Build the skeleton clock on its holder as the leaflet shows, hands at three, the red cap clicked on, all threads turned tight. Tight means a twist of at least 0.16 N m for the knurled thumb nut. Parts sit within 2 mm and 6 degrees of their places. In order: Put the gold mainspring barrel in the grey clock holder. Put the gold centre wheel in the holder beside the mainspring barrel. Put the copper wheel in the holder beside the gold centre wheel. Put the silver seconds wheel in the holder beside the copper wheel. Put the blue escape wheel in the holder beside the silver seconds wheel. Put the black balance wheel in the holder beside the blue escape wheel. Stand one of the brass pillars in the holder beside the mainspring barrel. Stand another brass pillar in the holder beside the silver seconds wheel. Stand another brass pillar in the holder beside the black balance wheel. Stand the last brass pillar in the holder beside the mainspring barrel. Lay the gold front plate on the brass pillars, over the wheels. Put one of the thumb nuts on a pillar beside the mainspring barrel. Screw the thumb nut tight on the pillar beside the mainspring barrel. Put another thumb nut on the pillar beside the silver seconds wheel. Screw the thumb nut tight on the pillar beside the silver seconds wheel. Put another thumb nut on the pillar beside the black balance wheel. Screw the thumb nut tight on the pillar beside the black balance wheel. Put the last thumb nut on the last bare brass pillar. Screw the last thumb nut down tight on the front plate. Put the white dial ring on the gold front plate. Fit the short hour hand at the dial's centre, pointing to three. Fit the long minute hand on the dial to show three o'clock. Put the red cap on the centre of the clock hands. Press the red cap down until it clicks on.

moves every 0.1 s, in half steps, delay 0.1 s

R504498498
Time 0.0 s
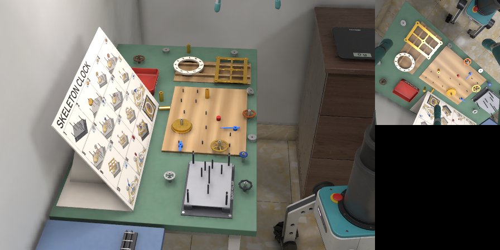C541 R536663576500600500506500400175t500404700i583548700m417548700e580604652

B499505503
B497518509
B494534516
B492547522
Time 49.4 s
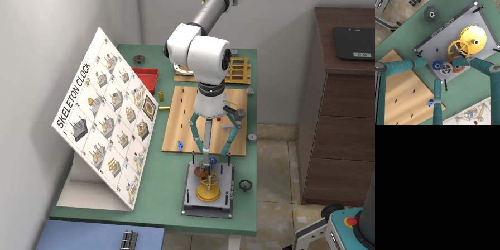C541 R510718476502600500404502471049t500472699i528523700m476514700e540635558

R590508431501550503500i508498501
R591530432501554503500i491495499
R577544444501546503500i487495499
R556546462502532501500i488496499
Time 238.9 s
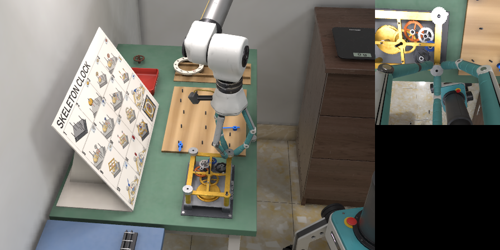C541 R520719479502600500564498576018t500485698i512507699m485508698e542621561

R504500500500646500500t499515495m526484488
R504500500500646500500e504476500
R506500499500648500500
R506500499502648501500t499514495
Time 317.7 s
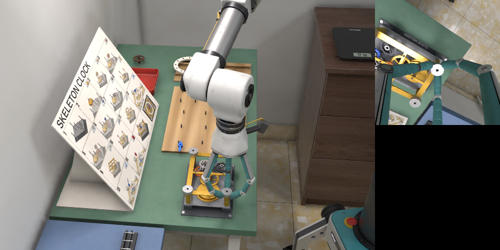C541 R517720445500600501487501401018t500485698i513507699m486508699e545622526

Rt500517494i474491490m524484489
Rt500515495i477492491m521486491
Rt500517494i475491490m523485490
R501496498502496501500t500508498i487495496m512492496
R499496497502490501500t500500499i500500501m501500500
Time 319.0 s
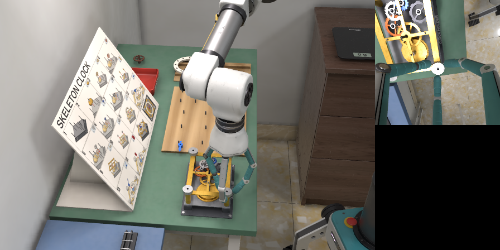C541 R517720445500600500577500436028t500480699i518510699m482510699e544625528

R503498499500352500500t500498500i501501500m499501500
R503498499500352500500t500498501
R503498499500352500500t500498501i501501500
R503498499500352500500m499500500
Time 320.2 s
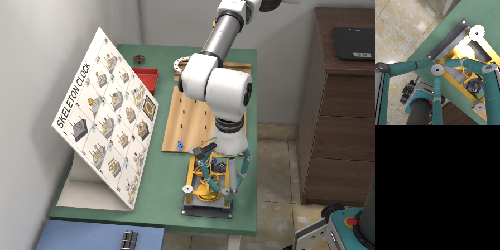C541 R517720445501600500476500597033t500478700i519511699m480511699e543632529

R501498498498352499500
R503498499500352500500
R501498498500352500500e500506496
R504498498500352500500
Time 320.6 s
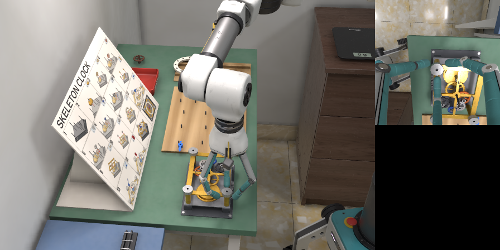C541 R517720445500600500412500548033t500478700i519511699m480511699e543634530

R504498498500352500500
R503498499500352500500
R503498499500376500500
R501498498500420500500
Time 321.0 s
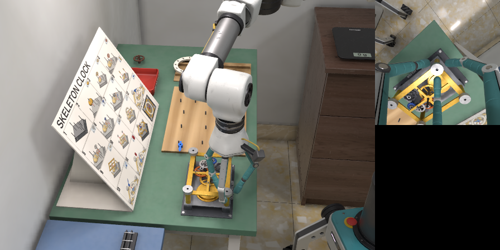C541 R517720445500600500405500468033t500478700i519511699m480511699e543634530

hold
hold
hold
R503498499
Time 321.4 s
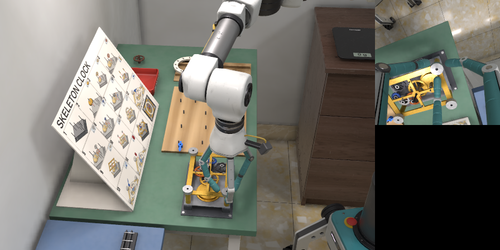C541 R517720445500600500416500445033t500478700i519511699m480511699e543635530

Rt500503500i498499500m502499500
R501498498500502500500t500505500i496498500m504498500
R499498497500504500500t500505500m504498500
R498498496500506500500t500505500i496498500m504498500
R496498495500506500500t500502500i500499500m501500500
R498500496500508500500t500509497i492495497m509495497
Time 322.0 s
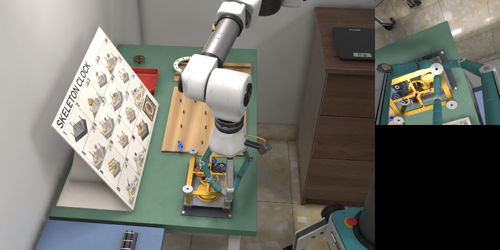C541 R516720445500600500415500447024t500481700i515509699m484509699e543635529

R498500496500508500500t500518493i482489492m519489492
R499500497502510501500t500524490i475486488m525485488
R499498497501520503500t500524491i478486490m522486490
R498498499501554503500t500527490i475484488m525485488
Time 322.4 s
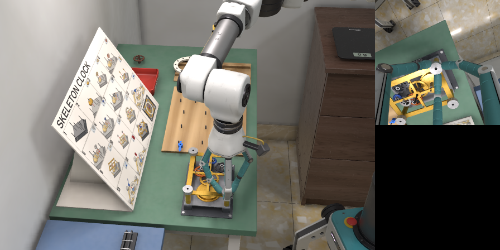C541 R516720445501600500413501450017t500482699i511507697m489507698e543635529

R499496502499594502500t500530488i471482485m528481485
R498496503499624502500
R498496503500638500500m527480485
R500496504500642500500i471481485e500488504
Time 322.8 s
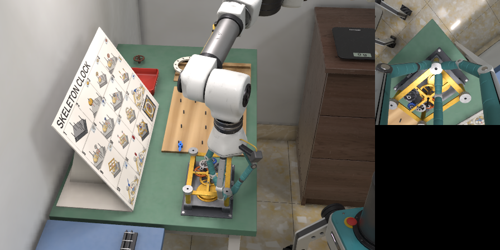C541 R516720446500600500401501489016t500482699i511507697m490508697e543635529

R500496504500642500500
R502496504501644503500m528479484
R502496504501644503500
R505496503501644503500
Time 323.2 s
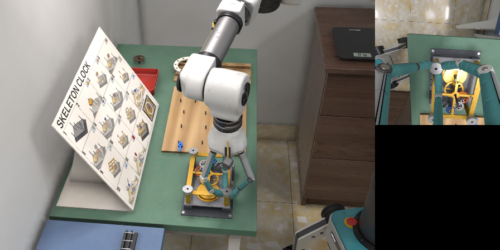C541 R516720446501600500422501563016t500482699i511507697m490508697e543633530

R505496503500644500500i470481484m527478484
R505496503500644500500
R506496501500640500500t500530488
R506496501502624501500m527477484
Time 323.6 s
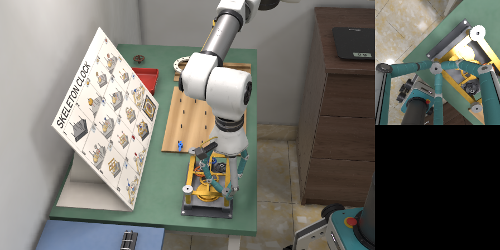C541 R517720446501600499491501600016t500482699i512506697m490508697e543631531

R504496500502604501500i469481484
R504496500502568501500m526476484
hold
hold
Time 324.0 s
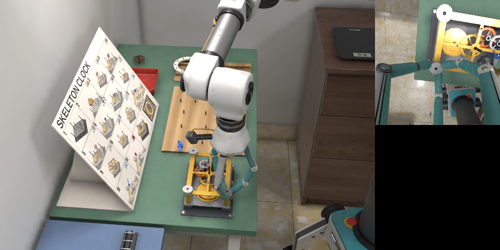C541 R517720446500600499551500586016t500482699i512506697m491508697e543630531

R502496501500504500500i468483484m524475485
hold
hold
R503496502500512500500
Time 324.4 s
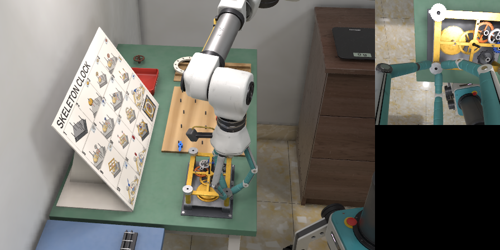C541 R518720446500600499556501583016t500482699i512506697m491508697e543630531

R503496502502524501500
R503496502502532501500m524474484
R504496500502534501500e502494492
R503496502500526500500m523473484
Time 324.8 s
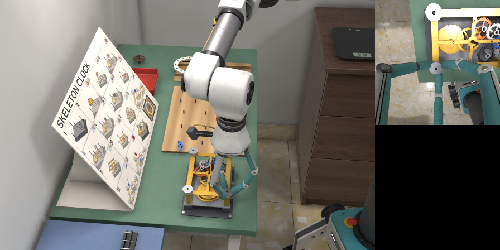C541 R518720446500600499563501577016t500482699i512506697m491508697e543630531

hold
R502496501
Rt501532487i466484483m523472484
hold
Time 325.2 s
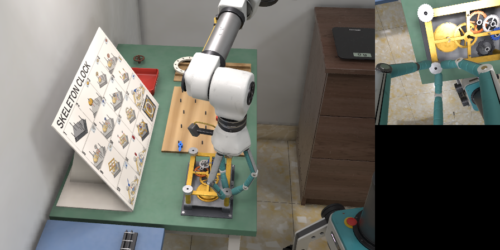C541 R518720446500600499572501570016t500482699i513505697m491507697e543629531

hold
R502496501500512500500
R502496501500524500500t501532487m523471483
R503496499500534500500
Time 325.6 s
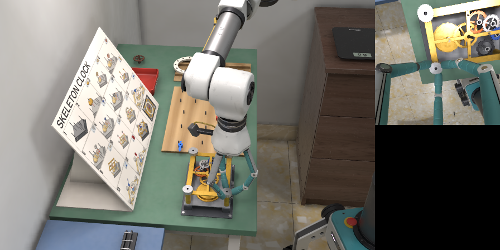C541 R518720446500600499572501569016t500482699i512505697m491507697e543629531

R503496499502534501500
R503496499502526501500t501532487i466484483m522470483
hold
hold
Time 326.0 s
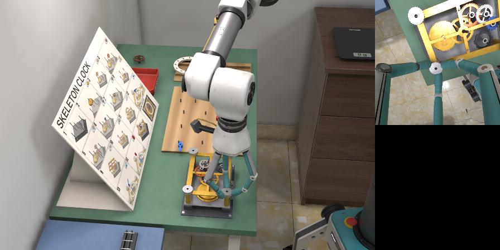C541 R518720446500600499583501556016t500482699i513505697m491507697e543628530

hold
Rt501532487i465485483m522469483
hold
R502496501500508500500
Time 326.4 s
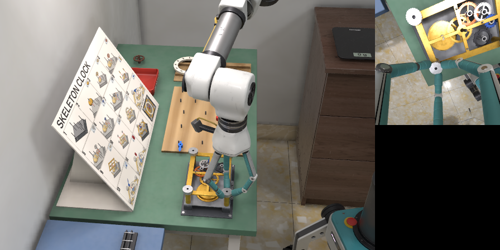C541 R518720446499600500584501554016t500482699i512505697m491507697e543628530

R502496501500518500500t501532487m521468483
R503496499500530500500
R503496499500536500500
R503496499500532500500
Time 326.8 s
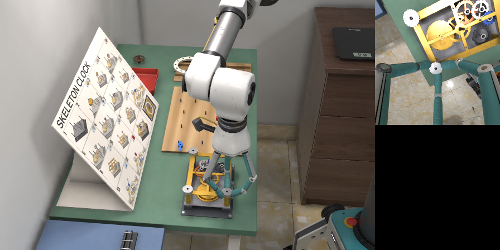C541 R518720446500600499588501548016t500482699i512505697m491507697e543628530

hold
Rt501532487i465486483
Rt501532487m520467483
hold
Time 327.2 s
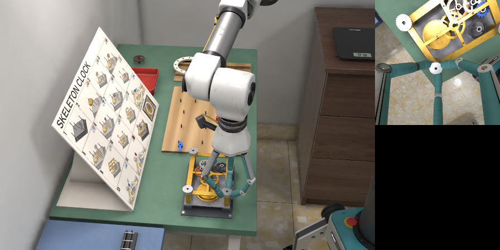C541 R518720446500600499593501536016t500482699i512505697m491507697e543628530

hold
R503496499501514498500
R503496499501526498500
R503496499500536500500t501532487i466486483m520466483
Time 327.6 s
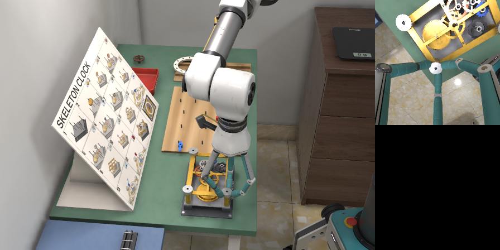C541 R518720446500600499594500535016t500481699i512506697m491507697e543628530

R503496499500538500500t501532487
R503496499500528500500t501532487i465486483m519466483
Rt501533487
Rt501533487m519465483
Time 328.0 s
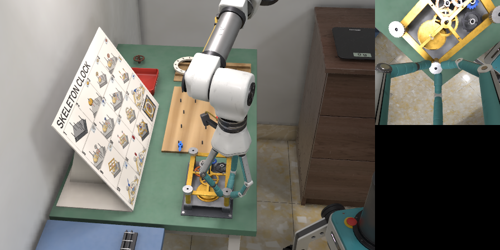C541 R518720446500600499598500517016t500481699i512506697m491507697e544628530

Rt501533487i465487483
Rt501532487
Rt501532487m518465483
Rt501517495i482493493m512485493
Rt500501500i500500501m500500501
Rt500499500i501500500m499500500
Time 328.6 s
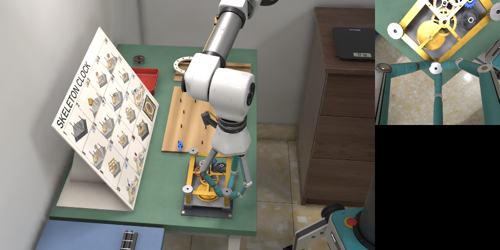C541 R518720446500600499599500515017t500481699i512506697m491508697e544628530

Rt500498500i501501500m498500500
Rt500499499i501501499m498499499
Rt500499500i501501500m498499500
Rt500499500i501501500m498499500
Rt500499500
R503492499
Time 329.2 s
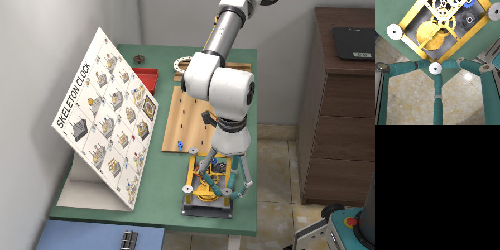C541 R518720446500600499599500514024t500478699i515507698m487509698e544628530

R503480499t500501500
R503462499t500502500
R504446498i501501500m500501500
R504446498t500499500i503502501m496502501
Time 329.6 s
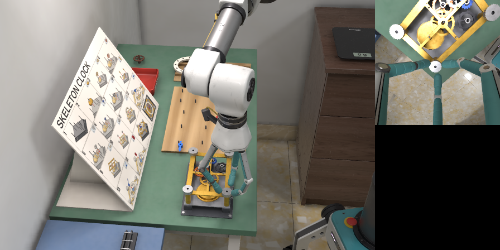C541 R518716446500600499599500514023t500479699i515507698m487509698e544626530

Ri503503501m495502501
R503482499i503503501m495502501
Ri502502501m497501501
Rm498501501
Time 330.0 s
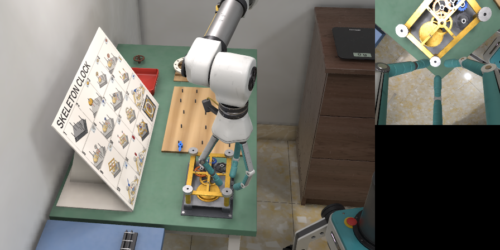C541 R518711446500600499599500514031t500477699i518510699m482511699e544623530

hold
R502498501t500497500i503502500m496502500
R499500513502498501500t500491500i508505500m492504500
R496502530502496501500t500486500i512507500m488507500
R492504559500490500500t500484500i515509500m486508500e489494552
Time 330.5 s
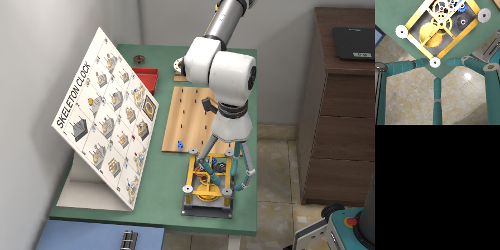C541 R518711447500600500599500515044t500471699i524514699m476514700e544623531

R490506585500486500500t500483500i515509500m485509500e488490584
R484508614500480500500t500483500i516509500m484509500e489488610
R482512637500476500500t500483500i515509500m484509500
R479512649500474500500t500486500i513507500m487508500
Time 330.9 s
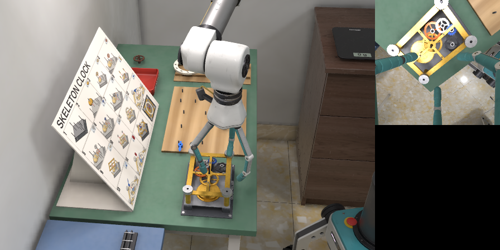C541 R516712461500600500597500523088t500449699i543525700m457525700e542621542

R480514654500474500500
R479514656501472498500i504502500
R479514656501472498500
R479514656503472499500
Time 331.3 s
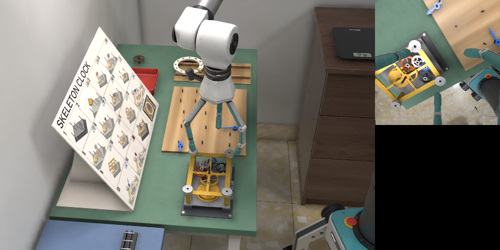C541 R512715486500600499593501538111t500438699i554531700m447531700e542621565

R479512656502474501500
R479512656502474501500e539510620
R477512655500474500500e545510617
R477512655501472498500
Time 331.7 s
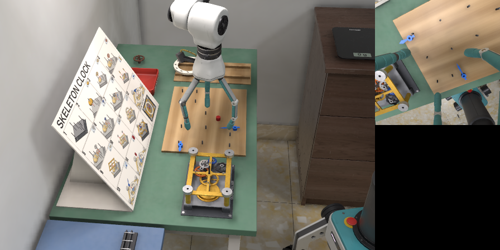C541 R508717512500600499586501551111t500438699i554531700m447531700e547623587

R477514655501472498500
R479512656501472498500
R480512654502474501500
R479512656502474501500
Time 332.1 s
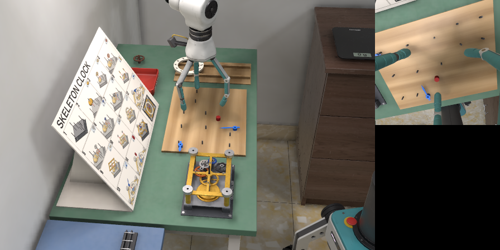C541 R504720538500600499577500564111t500438699i554531700m447531700e556625605

R479512656502472501500e557518575
R477514655500472500500e557516568
R477512655500472500500
R478512653500474500500
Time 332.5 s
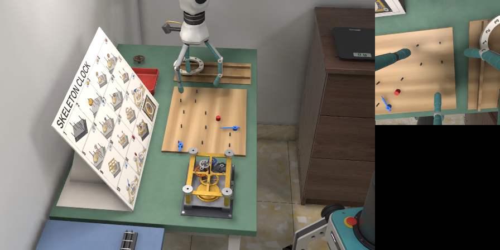C541 R500722564500600499566501575111t500438699i554531700m447531700e566628618

R481512650502474501500
R482510632502476501500
R486508611502480501500
R490504581502486501500
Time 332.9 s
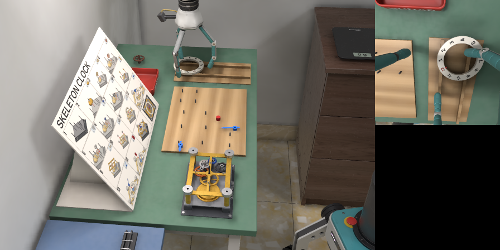C541 R496725588500600499554501584111t500438699i554531700m447531700e574631627

R494502555502490501500
R497500531
hold
hold
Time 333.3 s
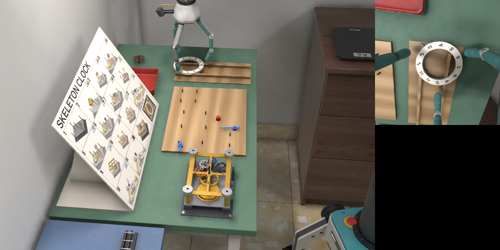C541 R495726598500600499549501587111t500438699i554531700m447531700e577633629

hold
hold
hold
R502496497
R502494497
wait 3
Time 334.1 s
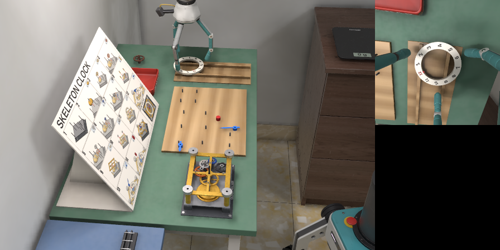C541 R495725598500600500549500587111t500438699i554531700m447531700e577633629

R506504499
R507514500
R507522500
R506526499
R503524499
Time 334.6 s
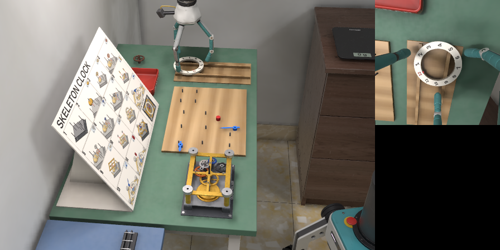C541 R495727598500600500549500587111t500438699i554531700m447531700e577634629

R503520499
hold
hold
hold
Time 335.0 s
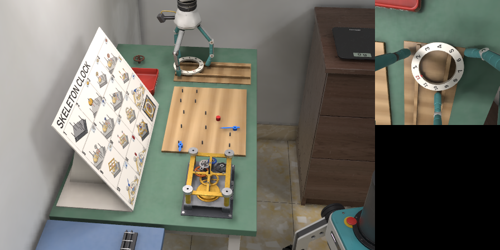C541 R495731598500600500549500587111t500438699i554531700m447531700e576635629

hold
Rt500506500i495497500m504497500
Rt500511500i490495500m509494500
Rt500504500i496498500m503498500
Rt500508500i490494500m510494500
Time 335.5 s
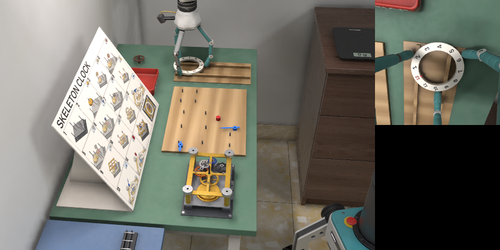C541 R495731598500600500549500587098t500446699i548528700m452528700e576635629

Rt500508499i490494499m510494499
Rt500509500i489494499m511494499
R503490495e495496497
R504480490500502500500t500508500e495492497
R505470473500510500500e494486494
R507466443500524500500
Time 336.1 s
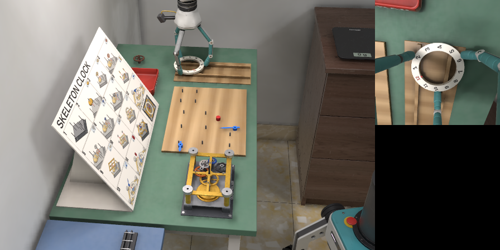C541 R496730597500600500550500587095t500447699i546527699m453527700e576634629

R510468407500542500500
R514472375501556498500
R516474352501566498500
R516474341500570500500e446480446
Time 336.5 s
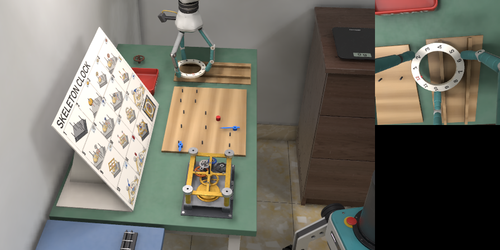C541 R497726583500600500569500573095t500447699i546527699m453527700e573631626

R517472335500574500500e443474437
R517472335500574500500
R519472336500576500500
R518474337500574500500
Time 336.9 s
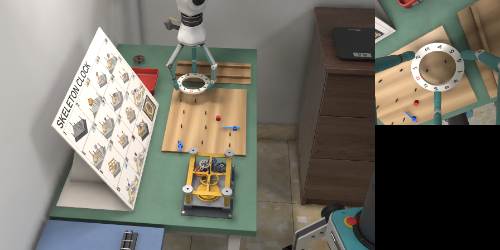C541 R499722556500600500592500540095t500447699i546527699m453527700e564627616

R518474337500574500500
R517474335500574500500e442480399
R517474335500576500500e447476392
R516474336499576502500e451474385
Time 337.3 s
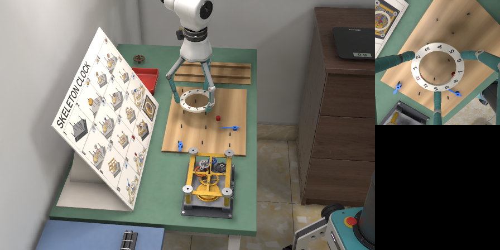C541 R501718530500600500600500499095t500447699i546527699m453527700e554624601

R518474337499576502500
R518474337499574502500
R519474336497574501500
R519476336498574499500
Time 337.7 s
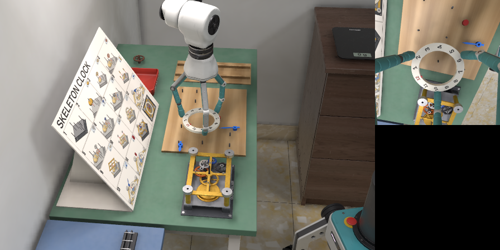C541 R504714503500600500591500458095t500447699i546527699m453527700e546619581

R516478341500572500500
R516482348500570500500
R515492364499562502500
R514506386499552502500
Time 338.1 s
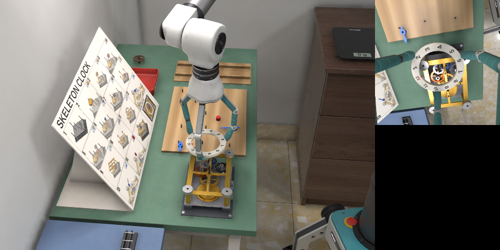C541 R506711477501600500567500425095t500447699i546527699m453527700e542618559

R509522416499538502500
R506534448499524502500
R505532473
R504520490
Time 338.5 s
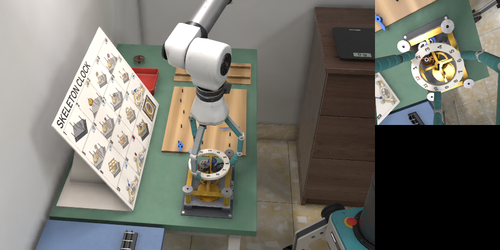C541 R507715464500600500549500413095t500447699i546527699m453527700e542621544

hold
R503502499
R503500499500500500500
Ri489495499
